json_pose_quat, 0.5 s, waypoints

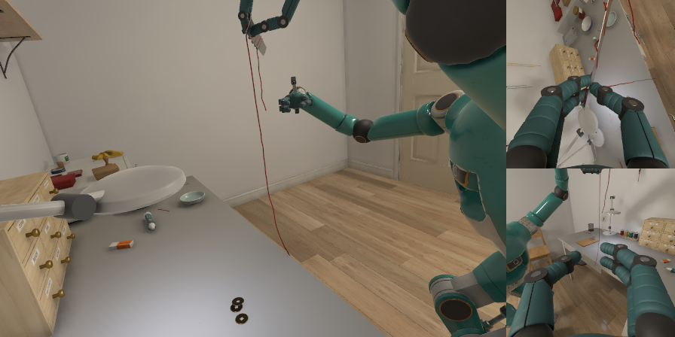R 569 -205 294, -10 99 -5, 100 10 0, 27, tips 0 -23 145, 12 22 147, -12 22 147. L 568 190 484, 72 -10 -69, -69 -24 -68, 0, tips 0 6 144, 12 -4 147, -12 -6 147. Camera 419 726 395, 31 -90 -30, -95 -29 -13
{"right": {"position": [0.569, -0.205, 0.294], "rotation": [0.510, -0.485, -0.538, -0.463], "gripper": 0.027, "thumb": [0.000, -0.023, 0.145], "index": [0.012, 0.022, 0.147], "middle": [-0.012, 0.022, 0.147]}, "left": {"position": [0.568, 0.190, 0.484], "rotation": [0.204, -0.713, 0.581, -0.336], "gripper": 0.000, "thumb": [0.000, 0.006, 0.144], "index": [0.012, -0.004, 0.147], "middle": [-0.012, -0.006, 0.147]}}

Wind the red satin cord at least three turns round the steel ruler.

{"right": {"position": [0.520, -0.243, 0.260], "rotation": [0.512, -0.483, -0.540, -0.462], "thumb": [0.000, -0.023, 0.146]}, "left": {"position": [0.649, 0.252, 0.533], "rotation": [0.204, -0.731, 0.561, -0.331], "thumb": [0.000, -0.022, 0.125], "index": [0.012, 0.020, 0.132], "middle": [-0.012, 0.020, 0.132]}}
